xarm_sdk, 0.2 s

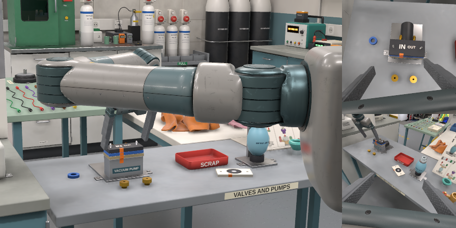R 535 -60 275, 44 74 -51, 85 -53 -3, 128. L 592 540 133, 35 22 -91, 60 -80 4, 128. Base. Camera -1016 413 568, 98 0 -22, 0 -100 2
right.set_servo_cartesian([535.2, -60.2, 275.3, -176.3, -59.0, 55.1])
right.set_gripper_position(850)
left.set_servo_cartesian([592.2, 540.1, 132.8, 177.4, -24.3, 37.8])
left.set_gripper_position(850)
base.move(0.0, 0.0, 0.0)

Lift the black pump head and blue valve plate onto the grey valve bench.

right.set_servo_cartesian([535.1, -60.3, 275.4, -176.2, -59.0, 55.0])
left.set_servo_cartesian([611.1, 537.9, 143.1, 177.4, -36.0, 32.3])
base.move(0.1, 0.1, 0.0)
